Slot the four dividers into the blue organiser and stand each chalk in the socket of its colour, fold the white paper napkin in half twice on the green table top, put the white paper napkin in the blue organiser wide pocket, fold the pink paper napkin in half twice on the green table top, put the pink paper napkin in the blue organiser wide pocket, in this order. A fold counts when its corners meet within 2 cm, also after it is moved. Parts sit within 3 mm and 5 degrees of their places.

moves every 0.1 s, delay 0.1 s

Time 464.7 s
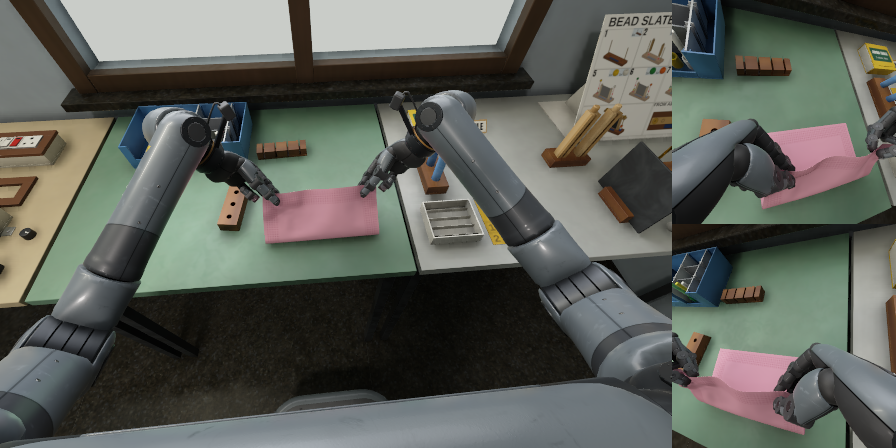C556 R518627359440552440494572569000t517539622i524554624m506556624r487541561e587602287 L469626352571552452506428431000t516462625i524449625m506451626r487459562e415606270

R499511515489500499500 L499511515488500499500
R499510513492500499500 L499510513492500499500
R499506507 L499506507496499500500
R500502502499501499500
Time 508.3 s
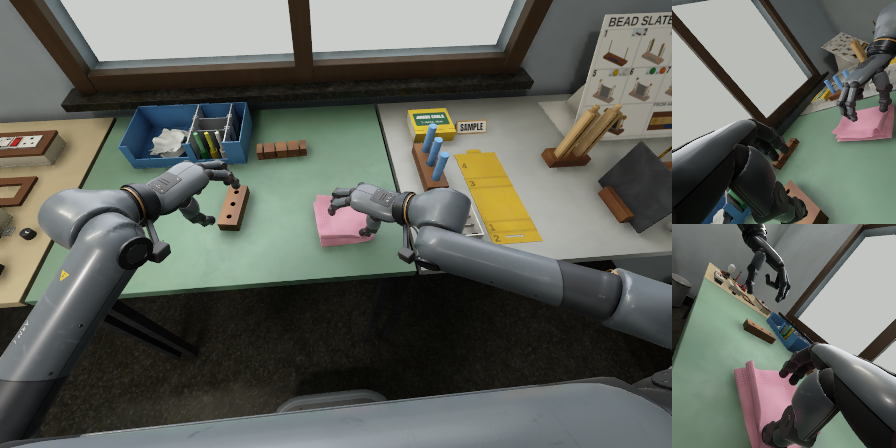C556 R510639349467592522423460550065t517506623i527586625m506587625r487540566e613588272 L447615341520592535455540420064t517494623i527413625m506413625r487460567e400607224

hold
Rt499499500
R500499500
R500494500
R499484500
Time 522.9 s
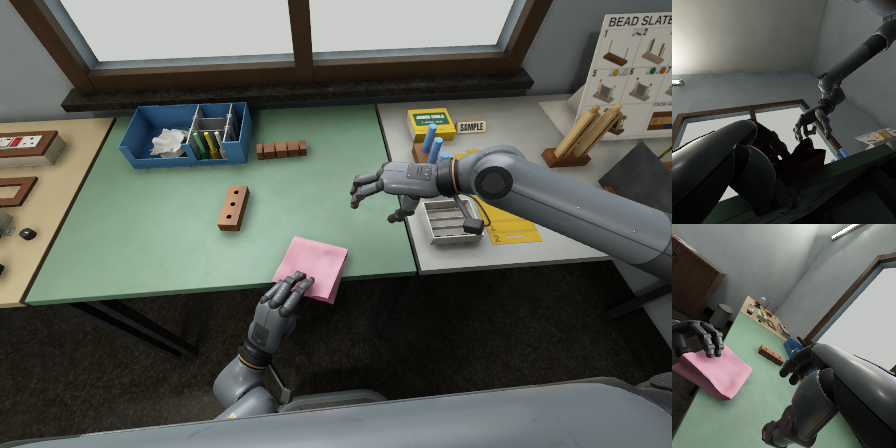C556 R522620342463592511411462526064t517507623i527587624m506587625r487540566e622573269 L487646310554518582497598480033t517479624i526429625m506429625r487460567e415613209

L500498500t500490500i499506500m500506500
Li500503500
L500499500t500497499i500504499m500503499r500500499
L500498500t500499500i500502500m500503500r500500501
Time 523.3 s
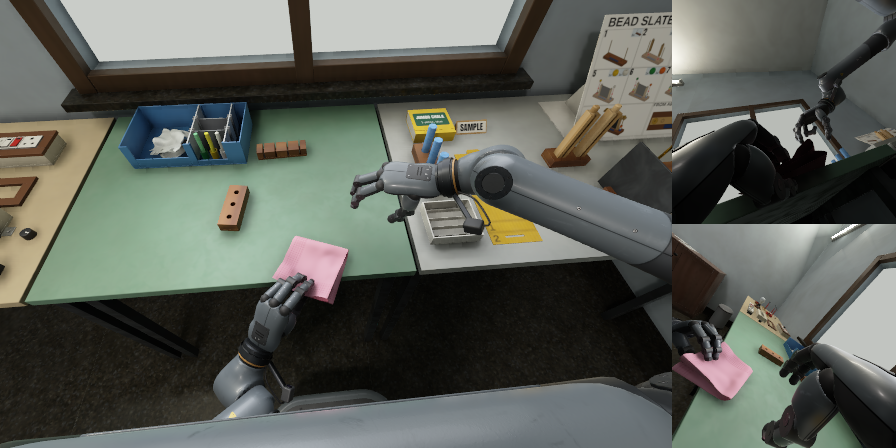C556 R522620342463592511411462526064t517507623i527587624m506587625r487540566e622573269 L487646310554519582496598480012t517468624i525440625m506440625r487460567e415613209

Lm500501500r500500501
L500498500t500497499i500501499m500501499r500500499
Lt500495499i500503499m500501499r500500497
hold
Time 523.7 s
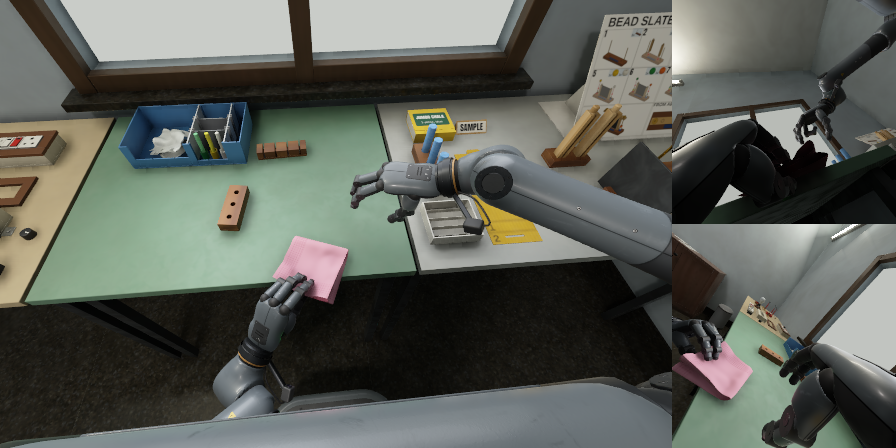C556 R522620342463592511411462526064t517507623i527587624m506587625r487540566e622573269 L487645310554518582497598480008t517467623i524442625m506442625r487460567e415613209

Lm500501500r500500497
Lr500500497
hold
Lm500501500r500499498
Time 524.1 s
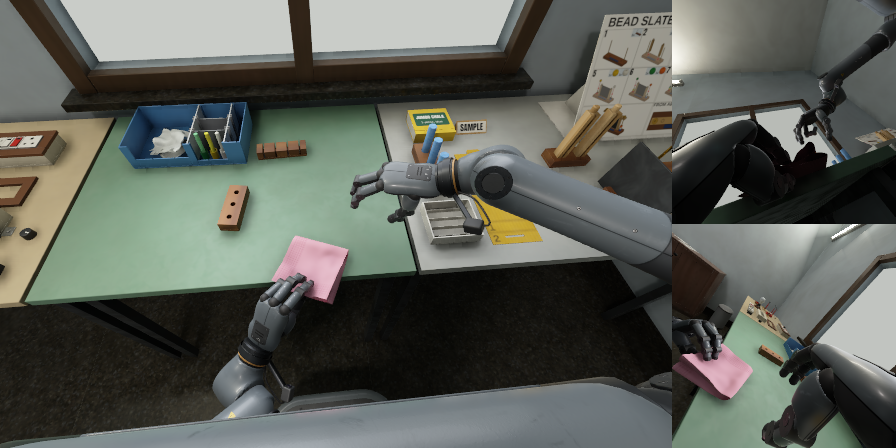C556 R522620342463592511411462526064t517507623i527587624m506587625r487540566e622573269 L487645310554518582497598480002t517463623i524445624m506443624r487460563e415613209

hold
Li500501500
Lt500499500
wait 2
L500499500t500498500i500501500m500501500
Li500502500
Lt500497499m500502499r500500499
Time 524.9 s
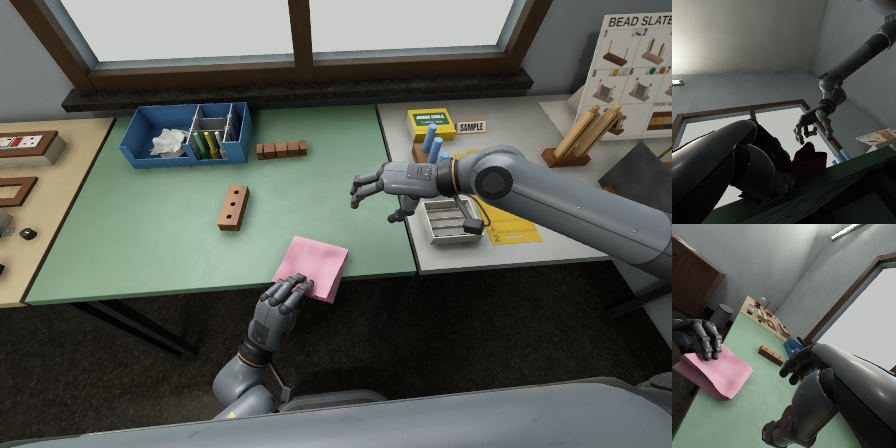C556 R522620342463592511411462526064t517507623i527587624m506587625r487540566e622573269 L487645310554518582497598480001t517462623i524445624m506444624r487459561e415613209

Li500503499
L499494500498500500500t500496499m500502499e494496497
L498483500495500501500
L497469500491500502500
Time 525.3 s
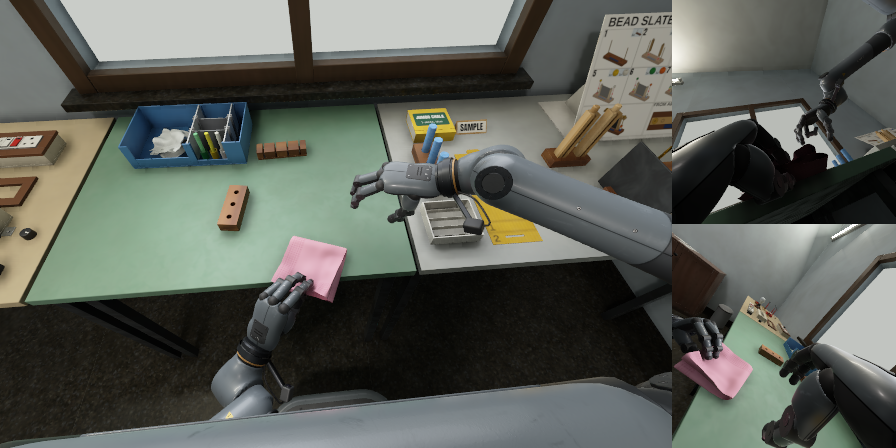C556 R522620342463592511411462526064t517507623i527587624m506587625r487540566e622573269 L487643310554520581496598478001t517462623i524446624m506445624r487459560e414612208

L495458501488500502500
L490454506487500502500
L483456514488499502500
L476461521490498502500
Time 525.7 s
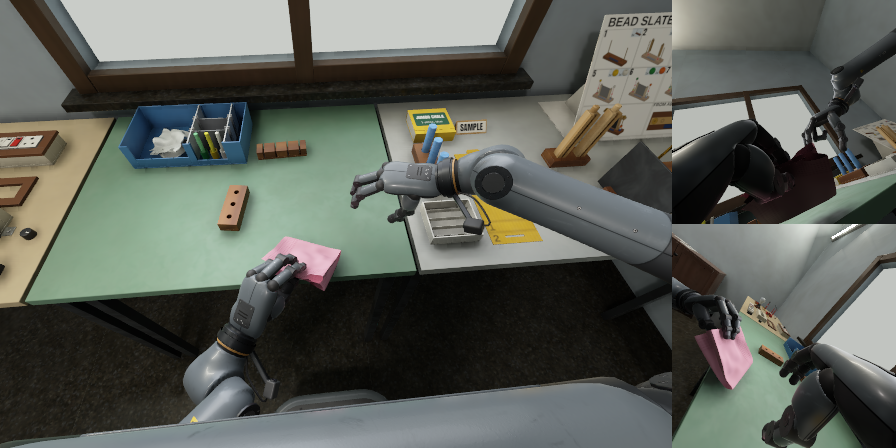C556 R522619342463592511411462526064t517507623i527587624m506587625r487540566e622573269 L483626312553536576493592461000t517462623i524445624m506445624r487459560e411605198

L471468526492497502500
R497498501500502500500 L468472528494497501500
R493493501500506500500 L468474529494497501500
R488488502500510500500 L467475529495496501500
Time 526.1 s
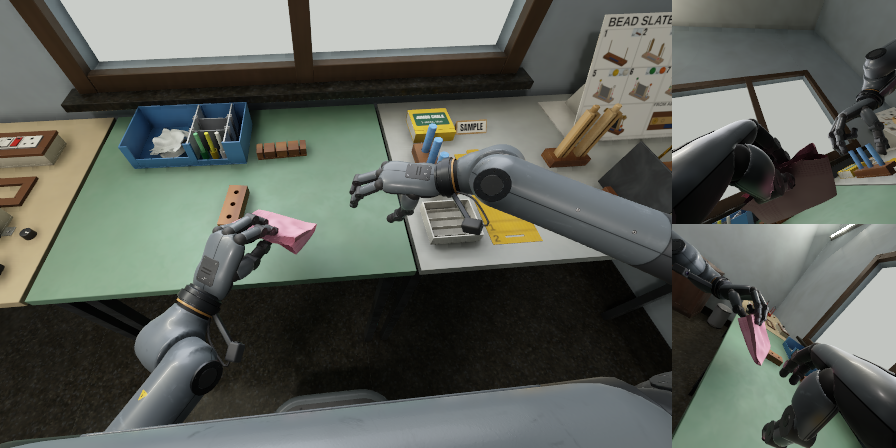C556 R521619342464592512412462528064t517507623i527587624m506587625r487540566e622573269 L471613323550546573492587451000t517462623i524445624m506445624r487459560e413605194

R484485503500512500500 L466477528495496501500
R483485503501512500500 L464481528496496500500
R485486503501512500500 L461485528497495500500
R488489503500510500500 L459490527499495501500
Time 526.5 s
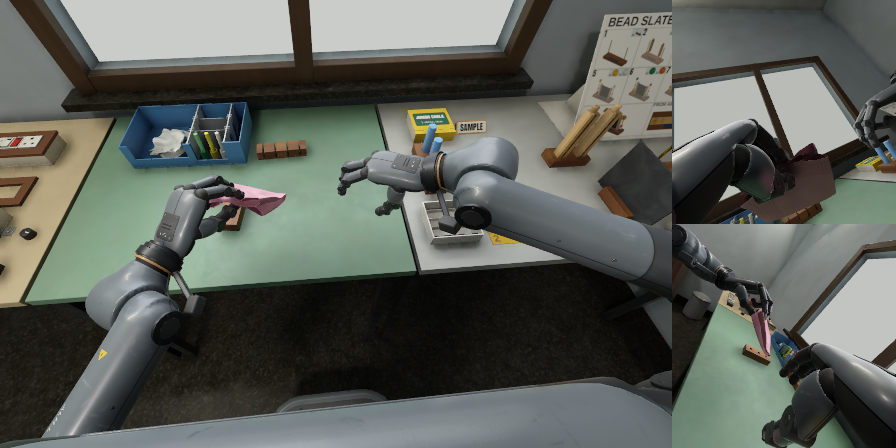C556 R515613344467592518418462542064t517507623i527587624m506587625r487540566e621575270 L456604335546551572494583445000t517462623i524445624m506445624r487459560e413609201

R491491502500508500500 L458494525500495500500
R494494501500505500500 L457496525500495500500
L456496524500495500500
L457497524500495500500
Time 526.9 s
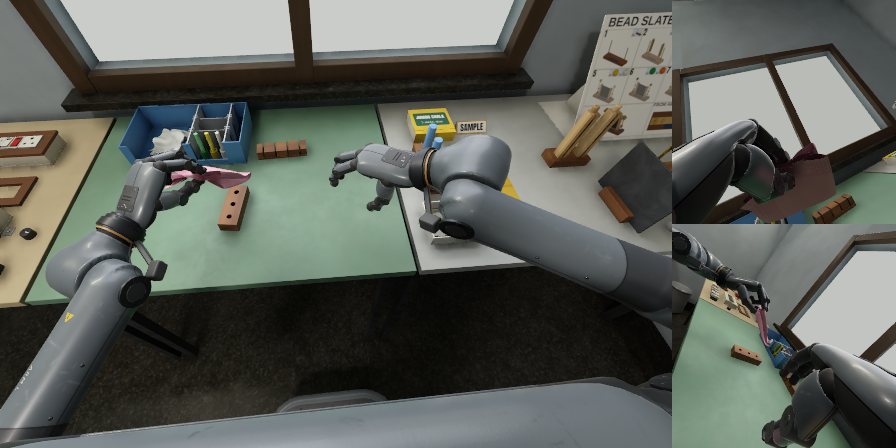C556 R511610344468592521422462550064t517507623i527587624m506587625r487540566e617583269 L438602347541552575498582443000t517462623i524445624m506445624r487459560e405607209

L457497524500495501500
L457497524500495501500
L456497524500495500500
R500500500500501500500 L457498525500495500500
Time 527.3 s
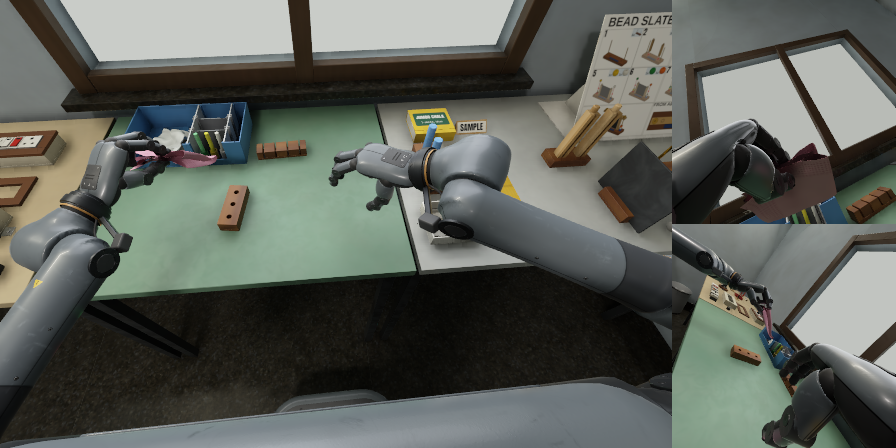C556 R511610344468592521422462550064t517507623i527587624m506587625r487540566e617584269 L419601357536553577501582443000t517462623i524445624m506445624r487459560e395601217

L457497525500495500500
L460498523500496500500
L464498520500496500500
L470498517500496500500
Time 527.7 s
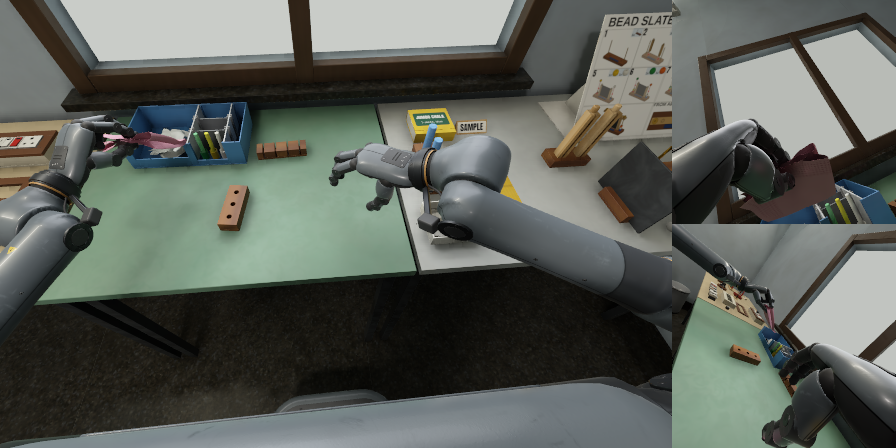C556 R511610344469592522423462551064t517507623i527587624m506587625r487540566e617584269 L401600367531553579505582443000t517462623i524445624m506445624r487459560e386592227

L476498513500497501500
L484498508500498501500
L493499503e497494504
hold
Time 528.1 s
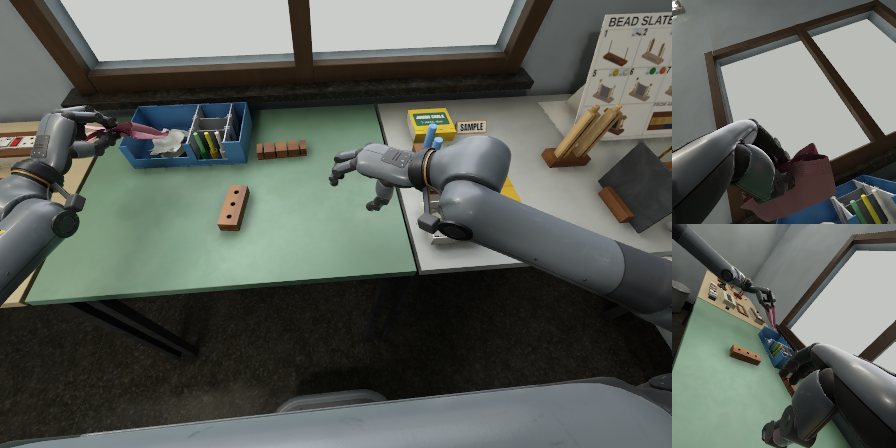C556 R511610344469592522423462551064t517507623i527587624m506587625r487540566e617584269 L392600372528553580506582443000t517462623i524445624m506445624r487459560e382586232

hold
hold
hold
hold
L501500500
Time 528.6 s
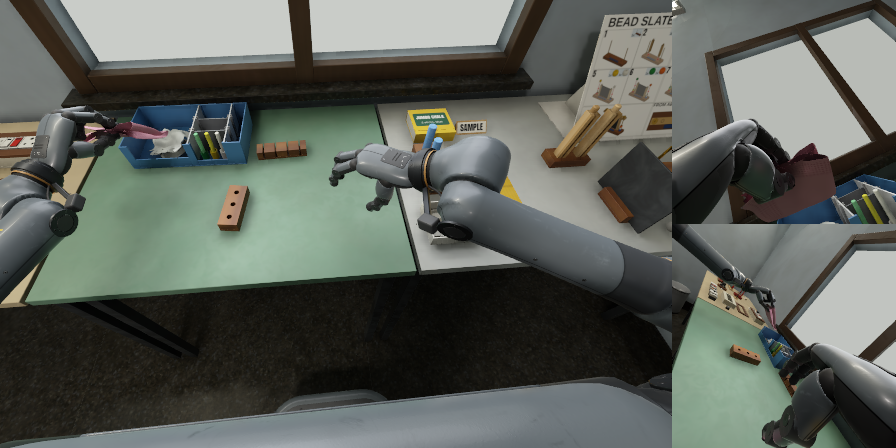C556 R511610344469592522423462551064t517507623i527587624m506587625r487540566e617584269 L392600372528553580506582443000t517462623i524445624m506445624r487459560e382585233

hold
L501500500
hold
hold
L500500500
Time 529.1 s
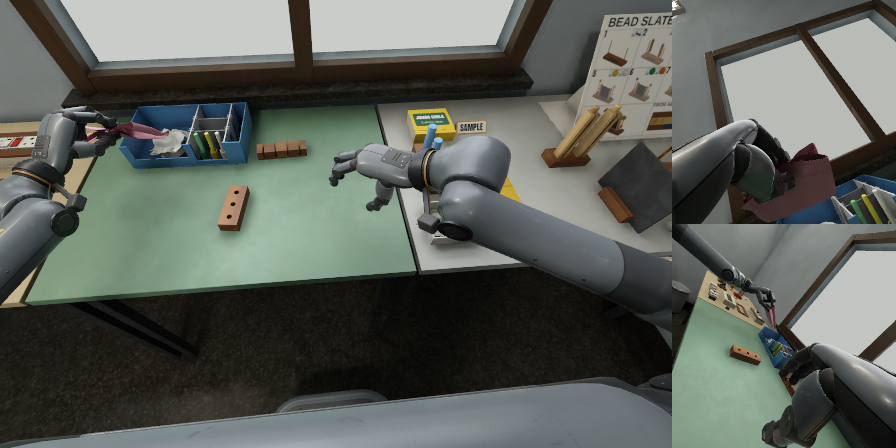C556 R511610344469592522423462551064t517507623i527587624m506587625r487540566e617584269 L392600372528553580506582443000t517462623i524445624m506445624r487459560e382586233

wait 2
B508500500
B523500500
R500501503 B538500500
B547500500
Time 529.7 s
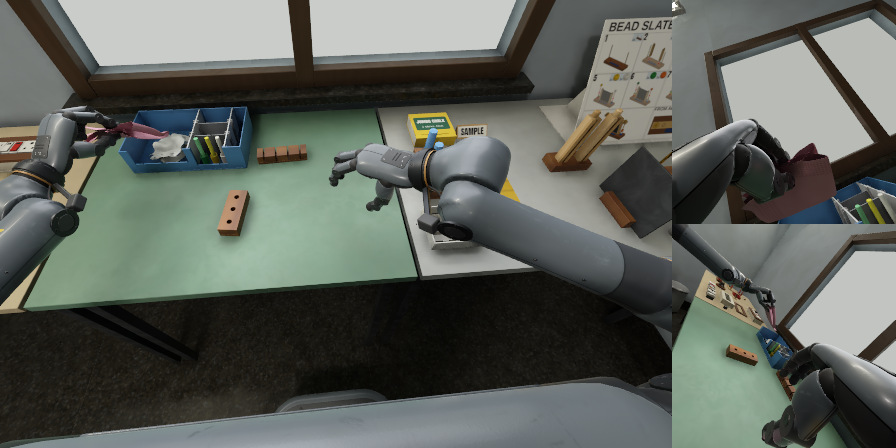C555 R511609345469592522423462551064t517507623i527587624m506587625r487540566e617584271 L392599373528553580506582444000t517462623i524445624m506445624r487459560e382586234

B549500500
B542500500
B528500500
B511500500
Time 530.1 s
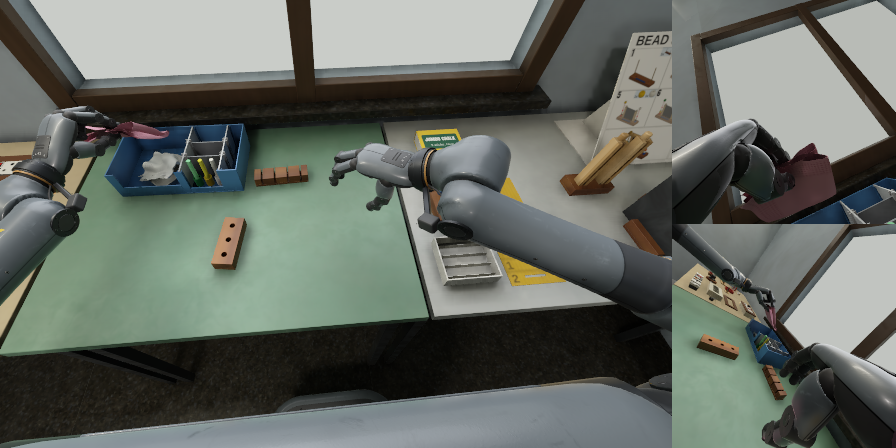C556 R512610344469593521423462551064t517507623i527587624m506587625r487540566e617584266 L392600372528554580506582443000t517462623i524445624m506445624r487459560e383586230

hold
hold
hold
hold
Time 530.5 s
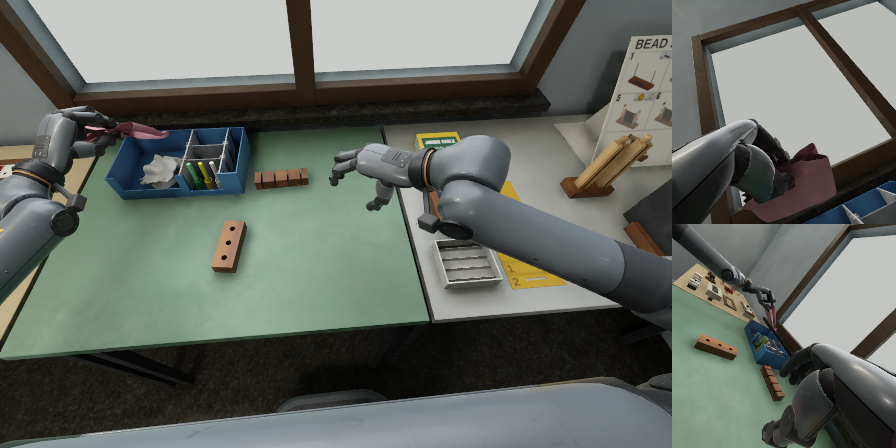C556 R511610345469592522423462551064t517507623i527587624m506587625r487540566e617584270 L392599373528553580506582443000t517462623i524445624m506445624r487459560e382586234

hold
hold
hold
hold
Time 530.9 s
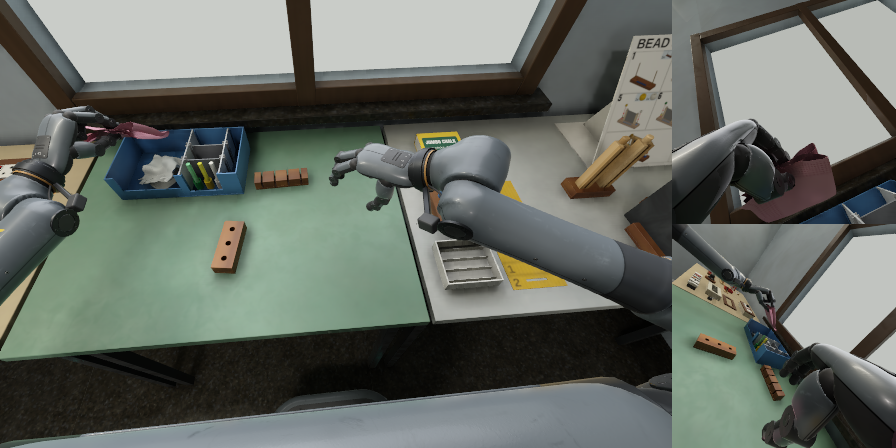C556 R511610344469592522423462551064t517507623i527587624m506587625r487540566e617584269 L392600372528553580506582443000t517462623i524445624m506445624r487459560e382586233

hold
L500508509
L500515516
L499520521500499500500
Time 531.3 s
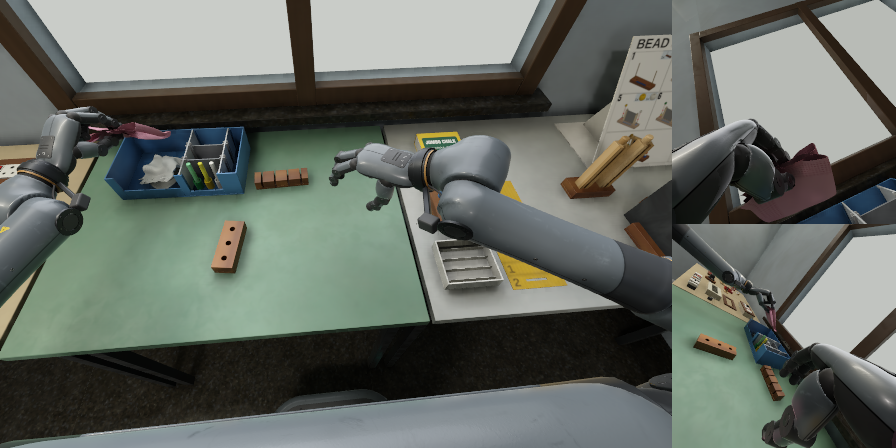C556 R511610345469592522423462551064t517507623i527587624m506587625r487540566e617584269 L392602375528553580506582443000t517462623i524445624m506445624r487459560e382586234

L499523523
L499526523500499500500
L499527520501498500500
L499528513
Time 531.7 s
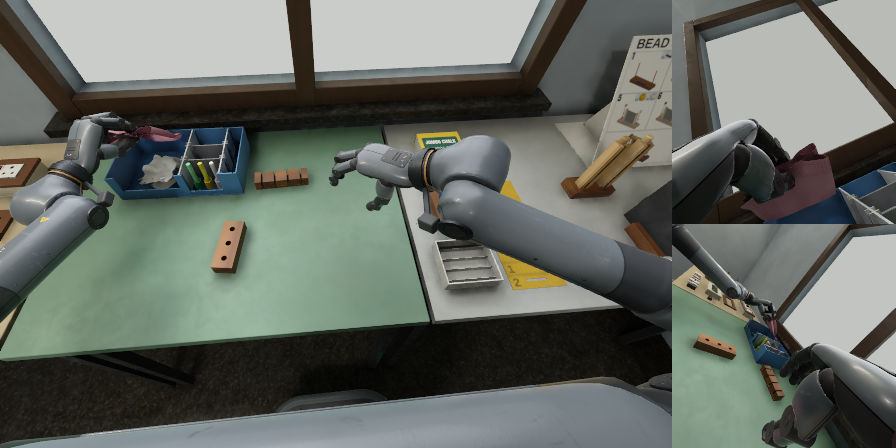C556 R511610344469592522423462551064t517507623i527587624m506587625r487540566e617584269 L391612384527553580507582443000t517462623i524445624m506445624r487459560e384588245

L500529508501499500500
L500525504
L500519501
L500510500
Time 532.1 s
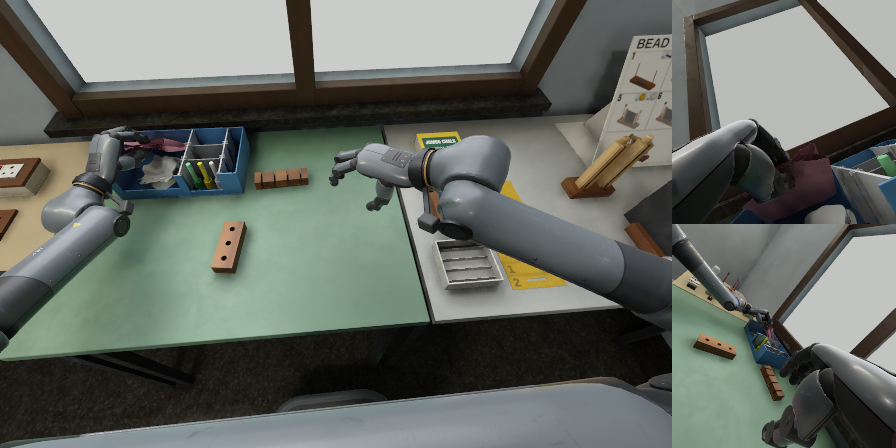C556 R511610344469592522423462551064t517507623i527587624m506587625r487540566e617584269 L391623387526552582508583445000t517462623i524445624m506445624r487459560e388591252

hold
hold
L500500500
hold
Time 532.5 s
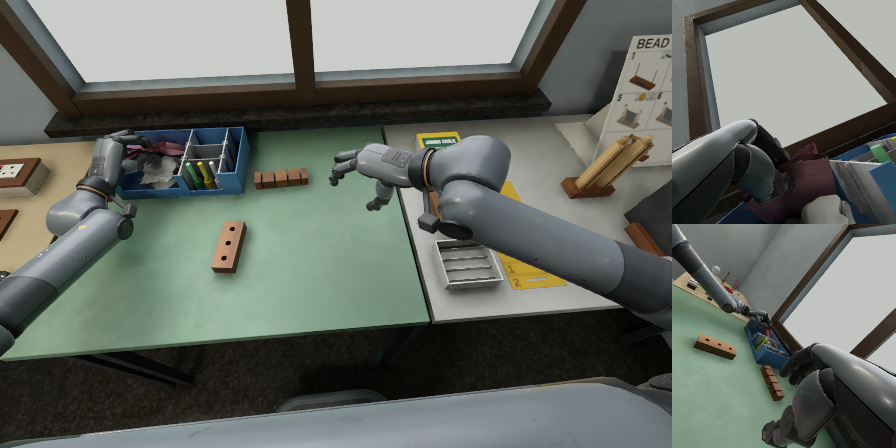C556 R511610344469592522423462551064t517507623i527587624m506587625r487540566e617584269 L391625388526552582508583445000t517462623i524445624m506445624r487459560e389592253

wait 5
L500506498501500500500
L500511497
L501513494501500500500
L501511492502499500500
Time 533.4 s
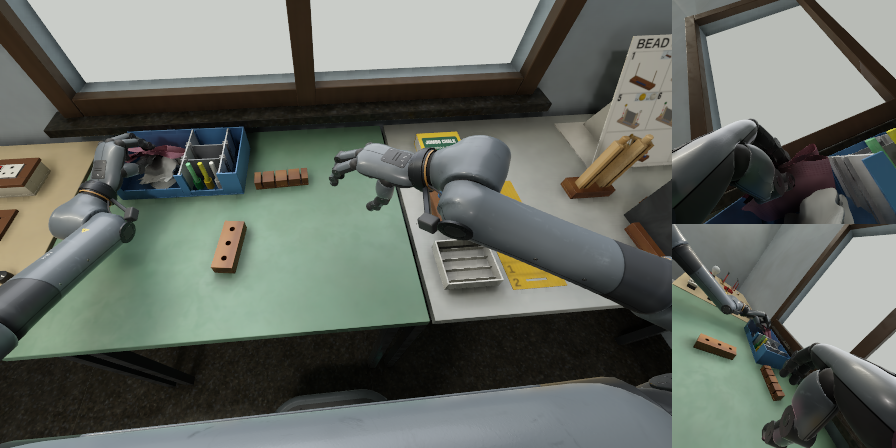C556 R511610344469592522423462551064t517507623i527587624m506587625r487540566e617584269 L391627387526551582508583445000t517462623i524445624m506445624r487459560e389592253

L500510489
L500507490
L500503494
L500501498
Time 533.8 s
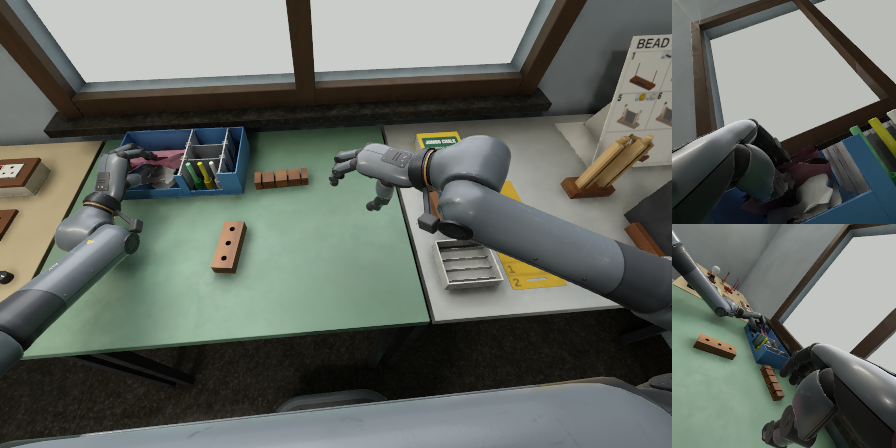C556 R511610344469592522423462551064t517507623i527587624m506587625r487540566e617584269 L391631383525550583509584447000t517462623i524445624m506445624r487459560e390594251

hold
hold
hold
L501499498499500500500
L501500497
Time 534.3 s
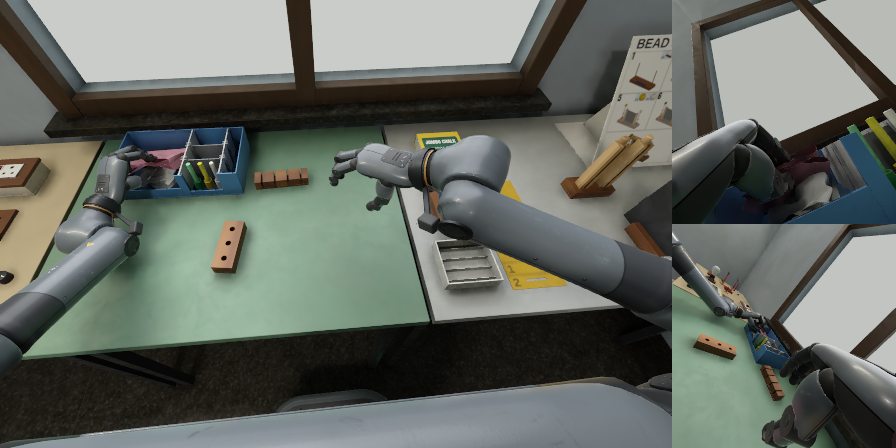C556 R511610344469592522423462551064t517507623i527587624m506587625r487540566e617584269 L391632382525550583509584447000t517462623i524445624m506445624r487459560e390595250

L500500496499500500500
L500500497499500500500
L500500498499500500500
hold
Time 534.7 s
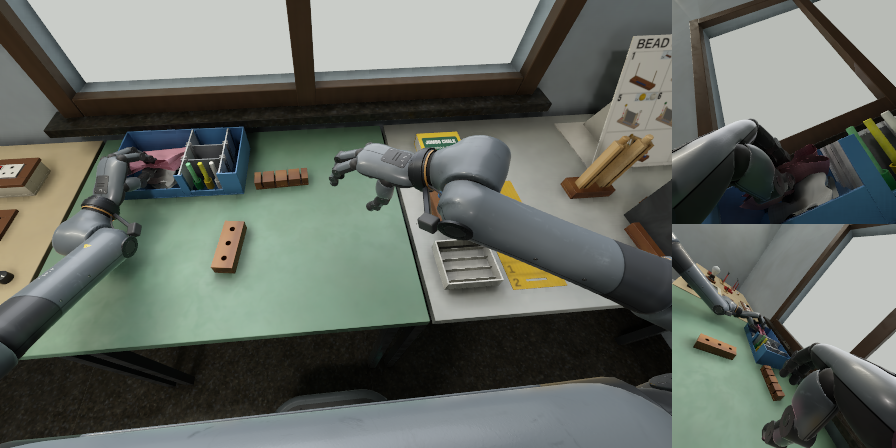C556 R511610344469592522423462551064t517507623i527587624m506587625r487540566e617584269 L392632381525551582509583445000t517462623i524445624m506445624r487459560e390594248

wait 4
L499499500
hold
hold
hold
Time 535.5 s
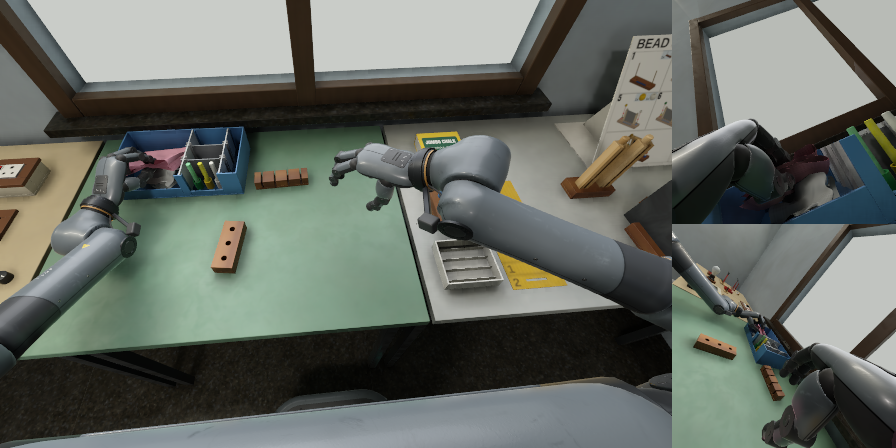C556 R511610344469592522423462551064t517507623i527587624m506587625r487540566e617584269 L391632381525551582508583445000t517462623i524445624m506445624r487459560e389594248

Lt501498500i500501500m500501500
Lt500504500i500495500m500495500r500501503
L500500499t500511500i501488500m500489500r500501505
Lt500513500i501486500m500487500r500500506
Li501490500r500500504
hold
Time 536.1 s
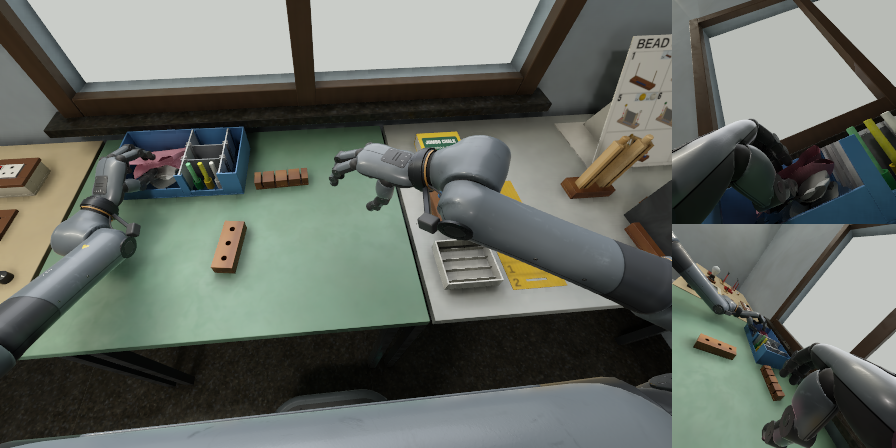C556 R511610344469592522423462551064t517507623i527587624m506587625r487540566e617584269 L391632381525551582509583445022t517472623i525433625m506433624r487459565e389594248

hold
hold
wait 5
L500499499
L496493489
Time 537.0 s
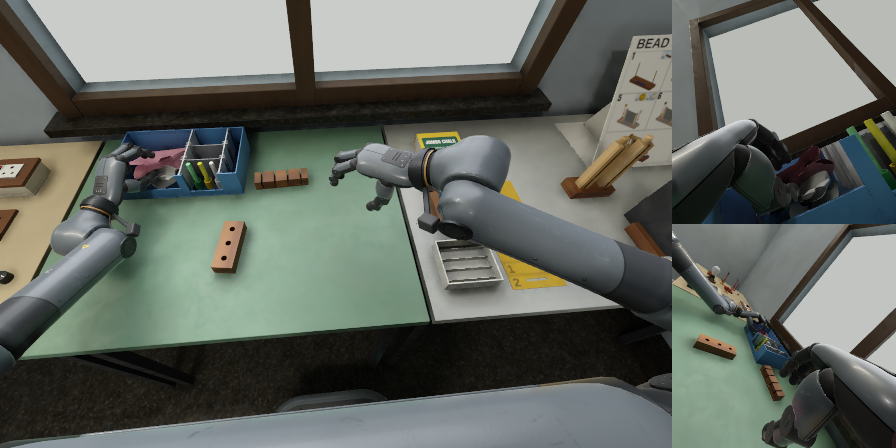C556 R511610344469592522423462551064t517507623i527587624m506587625r487540566e617584269 L391632381525551582509583445028t517475623i526431624m506431624r487460567e389594248

L490482471e485487468
L488474460498500500500e481480457
L490471461496501499500e482474457
L493473468492502499500
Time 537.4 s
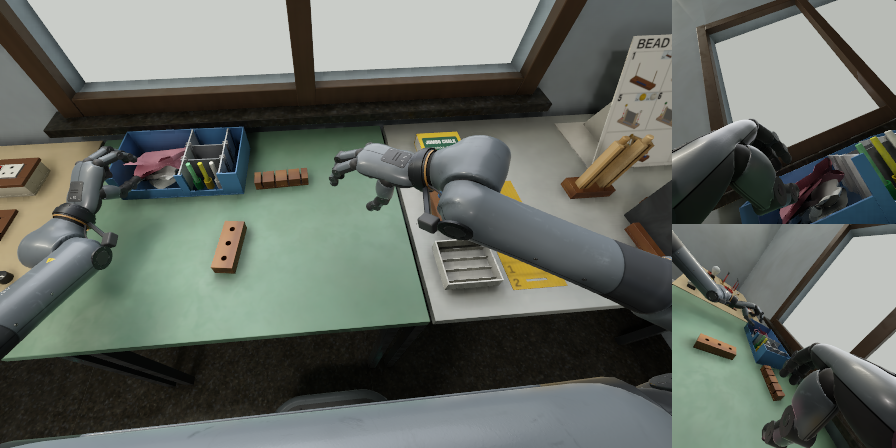C556 R511610344469592522423462551064t517507623i527587624m506587625r487540566e617584269 L388624368525553581509582443028t517475623i526431624m506431624r487460567e385590237

L496476476489503499500
L497479482488503498500
L498482485489502498500
L498485488491502499500
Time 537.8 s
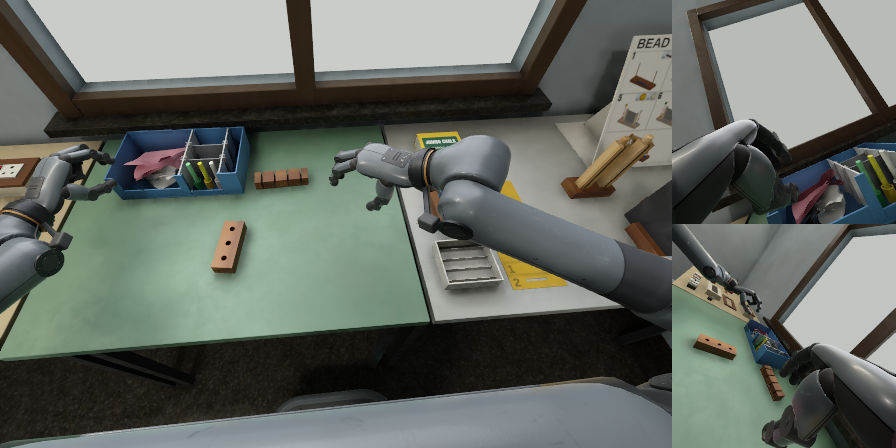C556 R511610344469592522423462551064t517507623i527587624m506587625r487540566e617584269 L386614358529565571508572431028t517475623i526431624m506431624r487460567e378576224

L499488490493501499500
L500492494496501499500
hold
hold
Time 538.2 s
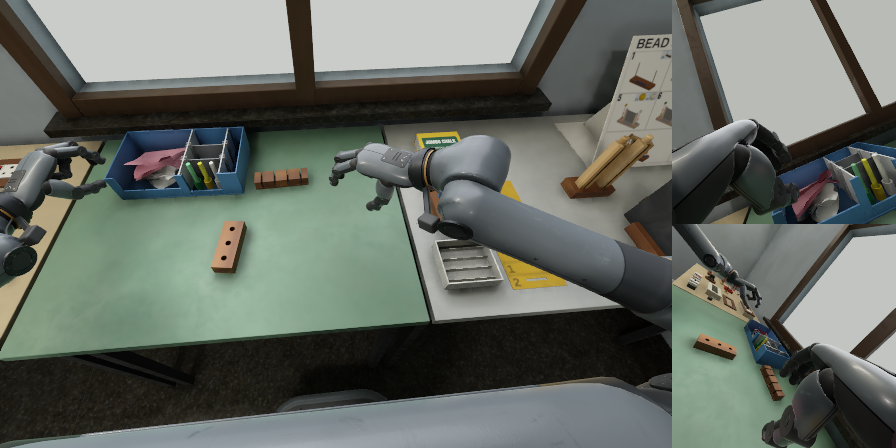C556 R511610344469592522423462551064t517507623i527587624m506587625r487540566e617584269 L385610354531570564508565425028t517475623i526431624m506431624r487460567e376567221

L499500500
hold
hold
L499500511497498506500t500506500i501494500m500494500
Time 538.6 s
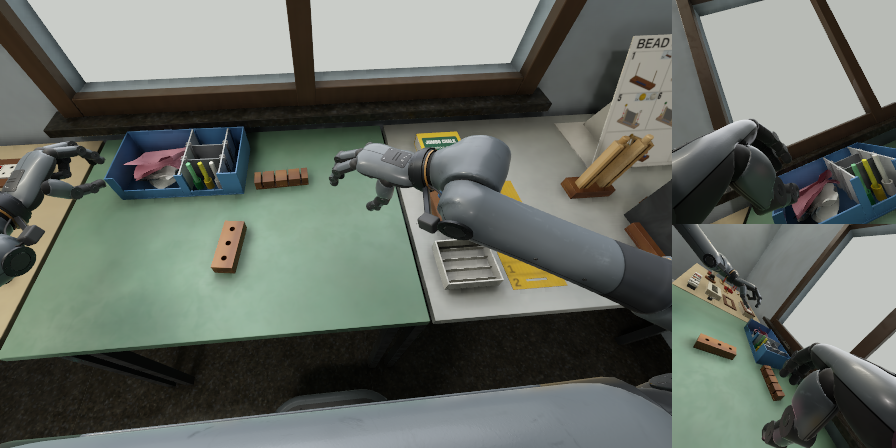C556 R511610344469592522423462551064t517507623i527587624m506587625r487540566e617584269 L385610354531570564508565425028t517475623i526431624m506431624r487460567e376565221

L498501524493496512500t500512500i501488500m500488500
L497502534490495516500t500517500i502484500m500484500
L496503538489494518500i501487500m500487500
L497504540489494520500t500508500m500493500
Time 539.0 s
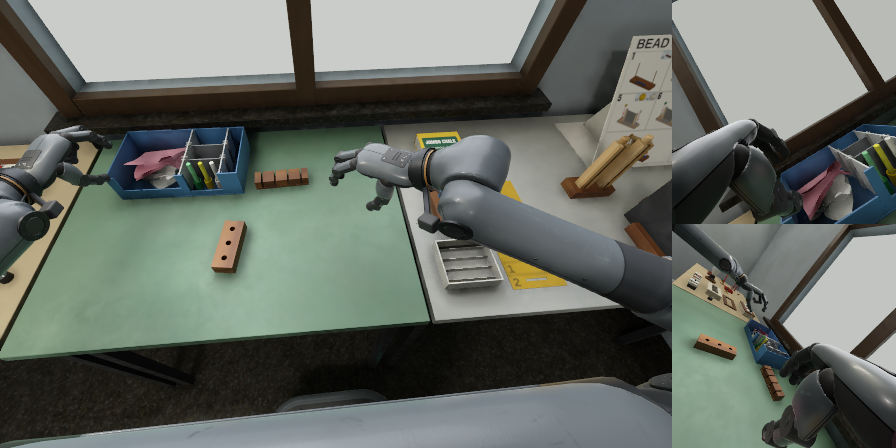C556 R511610344469592522423462551064t517507623i527587624m506587625r487540566e617584269 L384611365514581558501558419054t517488623i527418625m506418624r487460567e381583226

L497506539490494520500
L497507535491494518500
L498509530492495515500
L498510524494496512500
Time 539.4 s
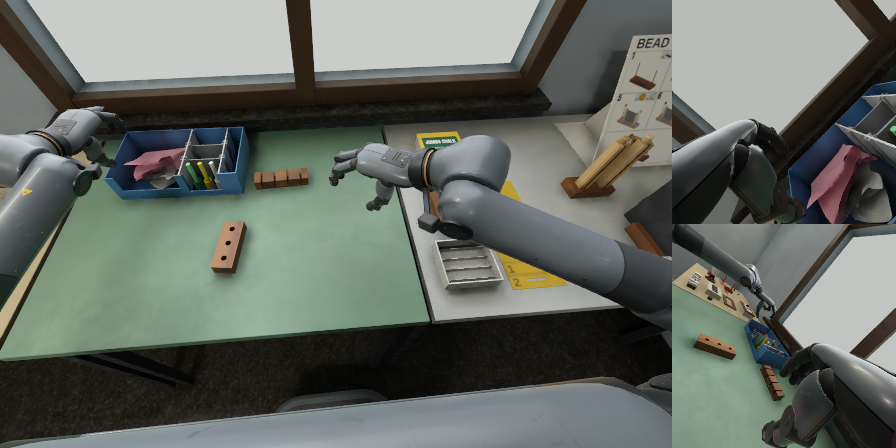C556 R511610344469592522423462551064t517507623i527587624m506587625r487540566e617584269 L381614380486588545494545411064t517494623i527413625m506413624r487460567e387592246

L498508518496497509500
L499505510497498505500
L500501503499499502500
L500500499
